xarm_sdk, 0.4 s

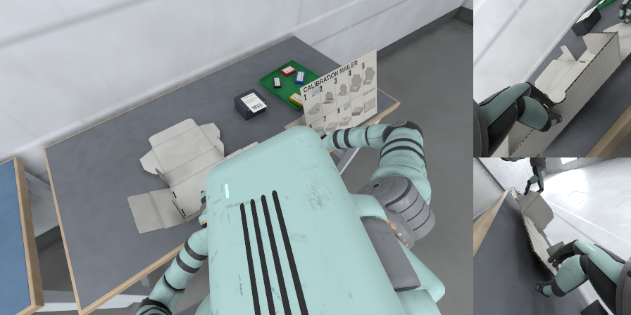R 458 -284 32, 36 44 -82, 35 75 56, 40, tips 13 13 104, 17 65 105, 3 66 105. L 372 39 96, 14 -1 -99, -99 4 -14, 0, tips 12 -32 103, 16 -42 104, 2 -42 104. Base. Camera 57 69 842, 49 -23 -84, -49 -87 -5
right.set_servo_cartesian([457.9, -284.0, 31.9, 145.8, 6.6, 150.6])
right.set_gripper_position(419)
right.move_thumb(12.8, 13.0, 104.3)
right.move_index(17.4, 65.0, 105.3)
right.move_middle(3.2, 65.6, 105.1)
left.set_servo_cartesian([371.6, 38.5, 95.6, -172.1, 0.0, -92.2])
left.set_gripper_position(0)
left.move_thumb(12.0, -32.0, 103.2)
left.move_index(16.4, -42.1, 103.8)
left.move_middle(1.6, -41.5, 103.7)
base.move(0.0, 0.0, 0.0)

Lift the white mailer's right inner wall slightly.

right.set_servo_cartesian([456.0, -254.4, 30.6, 145.8, 6.5, 150.6])
right.move_thumb(12.7, 13.4, 104.3)
right.move_index(17.4, 65.2, 105.3)
right.move_middle(3.2, 65.5, 105.0)
left.set_servo_cartesian([366.0, 38.5, 61.1, -172.0, 0.2, -92.2])
left.move_thumb(13.8, -56.3, 91.3)
left.move_index(16.6, -27.2, 95.9)
left.move_middle(4.2, -35.1, 100.2)
base.move(-0.1, 0.0, 0.0)
